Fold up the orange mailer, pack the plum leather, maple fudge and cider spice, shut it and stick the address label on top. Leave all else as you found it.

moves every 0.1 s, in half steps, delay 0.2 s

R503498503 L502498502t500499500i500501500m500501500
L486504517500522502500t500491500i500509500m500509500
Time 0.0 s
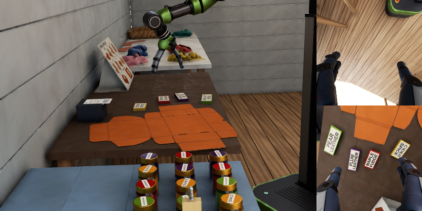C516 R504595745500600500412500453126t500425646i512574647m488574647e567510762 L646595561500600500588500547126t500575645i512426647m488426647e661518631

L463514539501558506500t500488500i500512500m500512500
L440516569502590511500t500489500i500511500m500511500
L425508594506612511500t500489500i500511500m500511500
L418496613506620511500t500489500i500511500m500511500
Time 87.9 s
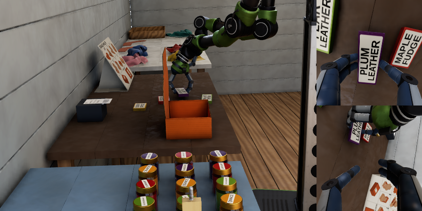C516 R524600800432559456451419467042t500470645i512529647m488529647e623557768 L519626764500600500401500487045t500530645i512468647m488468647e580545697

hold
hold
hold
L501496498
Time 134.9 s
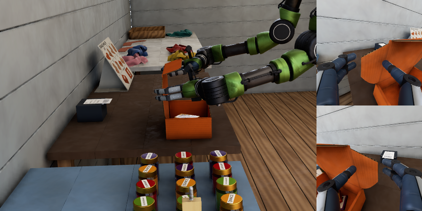C516 R503590691409517461461500592060t500461645i512538646m488538646e626554705 L498590610415517550551500586060t500539646i512462646m488462647e618554582

R528494473500568502500 L532494521500432500500
R532494471500570502500 L538496523500430500500
R537496467500566502500 L540496527500434500500
R542498458500552500500 L547496536500448502500
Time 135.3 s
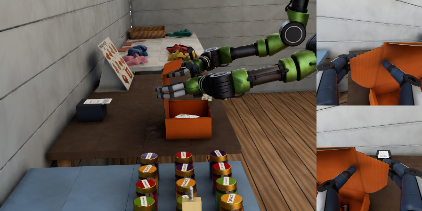C516 R504590686403518485485500599061t500461645i512538646m488540646e638557699 L499590615406518528529500596060t500539646i512462646m488461647e630556586

R546496450m500495500 L554496543500468502500m500504500
R545496442500512500500t500503500i500498500m500497500 L555496549500488502500t500497500i500502500m500503500
R539496436500496500500t500506499i500495500m500495500 L549498556500504500500t500493499i500505500m500505500
R528498435500486500500t500509499i500493500m500493500 L539498559500514500500t500490498i500508499m500508499
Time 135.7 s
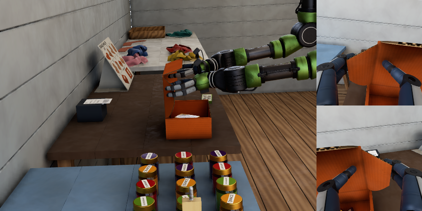C516 R509590682403518514514500599063t500461645i512540646m488542646e649558697 L505590619402518499499500600063t500539646i512460647m488458647e642558587

R517498440500482500500t500497500i500499500m500496500 L527498556500518500500t500503500i500501500m500504500
R510500455m500497500 L518498543i500501500m500503500
R506498479m500498500 L510498519500510500500
R511498529500492502500 L505498469500508500500i500501500m500502500
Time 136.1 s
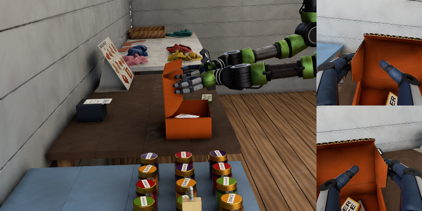C516 R514590672402518510511500599054t500467645i512538646m488539646e653558697 L511590628402518503503500600053t500532644i512463646m488462646e646558586

R519496575496492498500i500498500m500497500 L505496423504508498500m500503500
R526486594484502481500 L507488401512498479500i500502500
R530476590470514460500 L510476403522486458500i500501500
R523466580459526443500 L506466413531474437500
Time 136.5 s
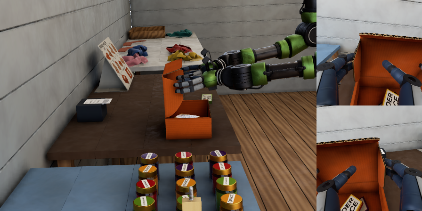C516 R515590673402518506506500600061t500461645i512539646m488539647e654558697 L512590627402518508508500600061t500539645i512461647m488461647e647558586

R513464575452534434500m500501500 L499464418536466425500m500499500
R499464576447538426500 L487464423539462418500
R483468576445540423500 L472466430541460414500
R467472579443542419500 L454470436542458410500
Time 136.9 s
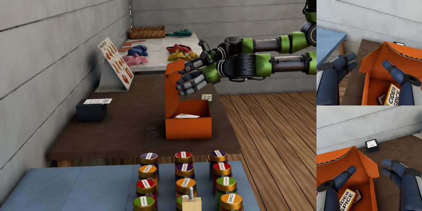C516 R519586686409541508515514598059t500461645i512538646m488537647e658557697 L513586613409541504498486599059t500539645i512462647m488463647e650557586

R449474581440544417500 L432474440544456408500
R434478574440544415500 L421478445544456408500
R427486557440544415500 L422486457544456408500
R426496531440542417500 L430496476544458408500
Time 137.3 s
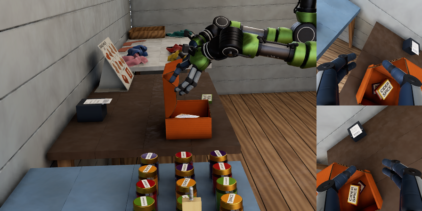C516 R515583698436576507543529585060t500461645i512538646m488538647e643557698 L508583603436576502469471591060t500539645i512462647m488462647e635557587

R432506502440542417500 L436506506544458408500
R443520467447536426500 L449520541541462418500
R462536431461528445500 L473536577531472437500
R479540418475518466500 L491542585519482462500
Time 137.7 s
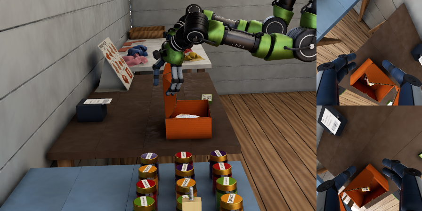C516 R504583704475596490573525564060t500461645i512538646m488538647e614549704 L497583598477596513437474573060t500539645i512462647m488462647e606549584

R494530436488510483500 L504532566508492481500
R501514464
hold
hold
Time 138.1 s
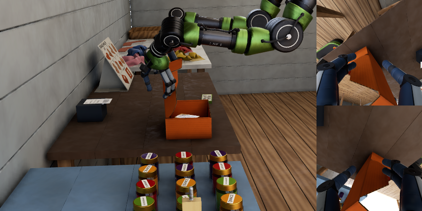C516 R499588695497597475585515551060t500461645i512538646m488538647e602543704 L493588608500597525423484562060t500539645i512462647m488462647e593543586

hold
hold
R505504492t500501500m500499500 L509504511t500499500i500501500m500501500
R511508485t500508499i500494499m500494499 L518508521t500492499i500506499m500506499
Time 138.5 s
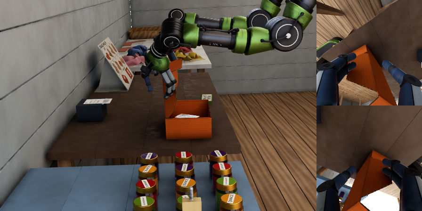C516 R499590692498597475586514550060t500461645i512538646m488538647e601543704 L494589610502597526422485561060t500539645i512462647m488462647e593542586

R526510472t500503500i500497500m500497500 L533508531t500497500i500503500m500503500
R539506462t500507499i500494499m500494499 L543506534t500493499i500506499m500506499
R542502456500502502500t500515497i500488498m500488498 L546502538500500502500t500501500i500501500m500500501
R540500452500502504500t500500501i500500501m500500501 L546502540500500504500
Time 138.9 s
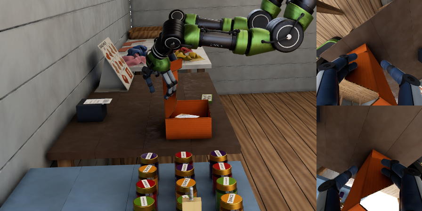C516 R500591690498597475586514550052t500465645i512534646m488534646e603543703 L495591613502597526422485561052t500535645i512465646m488466646e595544587

R531500447499500506500t500495501i500503501 L538500545501500506500t500502501i500499501
R527500447501500508500m500507502 L534500545501500508500
R532504457502500518500 L537502533504500520500
R544506472503500532500m500503500 L544504518505500532500m500502499
